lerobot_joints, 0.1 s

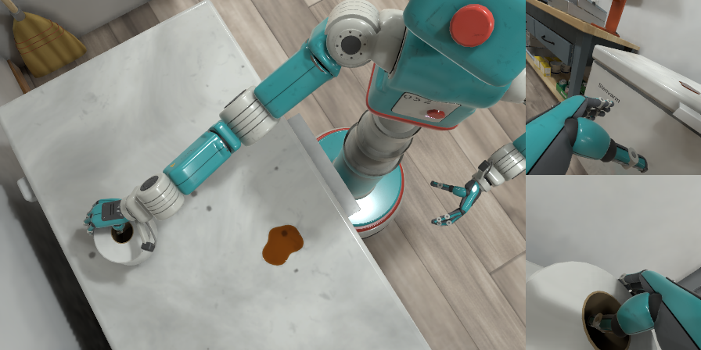R joints 42 36 10 52 -16 -52 58, 412 -495 933, 30 -26 -92, 25 -90 34, 27, tips 11 8 83, 15 45 82, 2 44 81, -8 43 80, -19 45 72. L joints -35 46 -24 105 13 20 91, 182 107 817, 20 -93 -31, -96 -25 14, 63, tips 10 8 81, 14 -69 82, 3 -70 83, -8 -70 80, -19 -69 68. Torso joints 392. Camera 448 -182 1865, -22 -6 -97, -25 97 -1
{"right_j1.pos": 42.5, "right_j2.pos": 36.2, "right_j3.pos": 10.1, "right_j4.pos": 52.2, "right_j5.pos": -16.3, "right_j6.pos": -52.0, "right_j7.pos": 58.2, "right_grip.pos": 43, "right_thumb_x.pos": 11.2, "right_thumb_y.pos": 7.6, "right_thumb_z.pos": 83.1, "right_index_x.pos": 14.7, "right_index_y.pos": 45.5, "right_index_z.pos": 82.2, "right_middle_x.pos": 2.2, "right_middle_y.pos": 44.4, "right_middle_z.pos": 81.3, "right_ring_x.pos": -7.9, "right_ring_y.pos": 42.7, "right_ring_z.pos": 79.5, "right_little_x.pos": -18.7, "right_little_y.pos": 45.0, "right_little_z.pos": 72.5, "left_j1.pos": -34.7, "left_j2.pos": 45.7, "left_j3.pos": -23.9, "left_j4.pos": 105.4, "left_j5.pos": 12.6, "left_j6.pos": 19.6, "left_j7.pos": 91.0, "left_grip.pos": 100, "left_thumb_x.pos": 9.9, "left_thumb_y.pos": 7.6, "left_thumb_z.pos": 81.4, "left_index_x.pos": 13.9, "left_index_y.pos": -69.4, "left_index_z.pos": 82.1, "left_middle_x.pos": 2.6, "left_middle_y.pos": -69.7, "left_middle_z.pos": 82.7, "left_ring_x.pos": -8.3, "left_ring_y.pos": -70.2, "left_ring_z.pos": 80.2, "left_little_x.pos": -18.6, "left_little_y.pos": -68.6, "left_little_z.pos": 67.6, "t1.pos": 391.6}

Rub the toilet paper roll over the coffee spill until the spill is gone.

{"right_j1.pos": 39.7, "right_j2.pos": 35.9, "right_j3.pos": 11.4, "right_j4.pos": 65.9, "right_j5.pos": -13.9, "right_j6.pos": -62.9, "right_j7.pos": 54.5, "right_grip.pos": 17, "right_thumb_x.pos": 13.2, "right_thumb_y.pos": 43.6, "right_thumb_z.pos": 68.1, "right_index_x.pos": 12.7, "right_index_y.pos": 20.5, "right_index_z.pos": 73.2, "right_middle_x.pos": 3.2, "right_middle_y.pos": 27.4, "right_middle_z.pos": 77.3, "right_ring_x.pos": -7.9, "right_ring_y.pos": 38.7, "right_ring_z.pos": 78.5, "right_little_x.pos": -18.7, "right_little_y.pos": 37.0, "right_little_z.pos": 72.4, "left_j1.pos": -34.8, "left_j2.pos": 45.6, "left_j3.pos": -23.9, "left_j4.pos": 105.4, "left_j5.pos": 12.6, "left_j6.pos": 19.7, "left_j7.pos": 90.9, "left_grip.pos": 100, "left_thumb_x.pos": 9.9, "left_thumb_y.pos": 7.6, "left_thumb_z.pos": 81.4, "left_index_x.pos": 13.9, "left_index_y.pos": -69.4, "left_index_z.pos": 82.1, "left_middle_x.pos": 2.6, "left_middle_y.pos": -69.7, "left_middle_z.pos": 82.7, "left_ring_x.pos": -8.3, "left_ring_y.pos": -70.2, "left_ring_z.pos": 80.2, "left_little_x.pos": -18.6, "left_little_y.pos": -68.6, "left_little_z.pos": 67.6, "t1.pos": 391.6}
